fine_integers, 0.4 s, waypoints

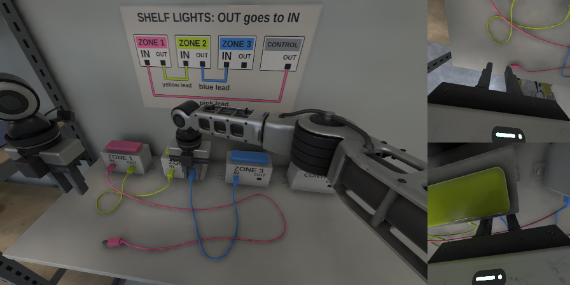R 516 42 44, 0 1 -100, -19 -98 -1, 28. L 397 291 144, 0 0 -100, -19 -98 0, 28. Base. Head -3 36. Camera 127 -5 451, 81 -4 -59, -5 -100 0
51592,4221,4413,-31157,2929,79,2803,39690,29090,14388,31248,-3005,-46,2805,0,0,0,-538,6292

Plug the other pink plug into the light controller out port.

50887,3906,5861,-31157,2944,110,2803,39523,28721,13941,31562,-1720,-59,2805,-10,-2,0,-535,6293
